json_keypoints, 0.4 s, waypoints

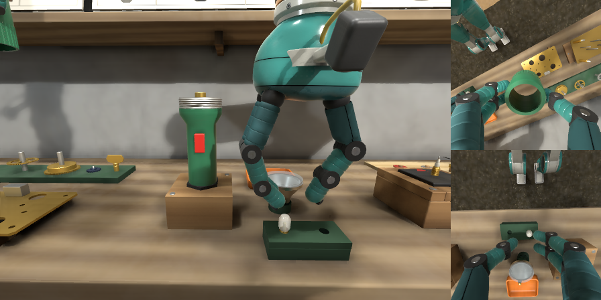R 376 -69 69, 0 1 -100, -1 100 1, 24, tips 0 -21 146, 12 20 146, -12 20 147. L 401 239 247, 0 0 -100, 52 85 0, 51, tips 0 34 145, 12 -33 147, -12 -33 147. Base. Head 0 14. Camera 188 0 155, 97 0 -24, 0 -100 0
{"right": {"points": [375.1, -70.2, 189.2, 375.8, -91.4, 69.0, 375.5, -47.2, 69.3], "thumb": [0.0, -21.4, 145.5], "index": [11.5, 20.0, 146.4], "middle": [-11.5, 19.8, 146.7]}, "left": {"points": [401.6, 239.5, 367.5, 419.9, 269.5, 247.4, 383.0, 209.3, 247.5], "thumb": [0.0, 34.4, 145.5], "index": [11.5, -33.5, 146.5], "middle": [-11.5, -33.2, 146.7]}, "base": [0.0, 0.0, 0.000], "head": [-0.001, 0.244]}

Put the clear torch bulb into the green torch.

{"right": {"points": [374.4, -70.3, 180.2, 374.7, -91.3, 60.0, 374.4, -47.3, 60.4], "thumb": [0.0, -20.9, 145.6], "index": [11.5, 20.9, 146.4], "middle": [-11.5, 19.7, 147.0]}, "left": {"points": [401.6, 239.0, 367.7, 416.2, 262.5, 247.7, 386.7, 215.4, 247.8], "thumb": [0.0, 12.1, 140.1], "index": [11.5, -15.4, 142.5], "middle": [-11.5, -16.0, 143.2]}, "base": [0.4, -0.3, 0.000]}
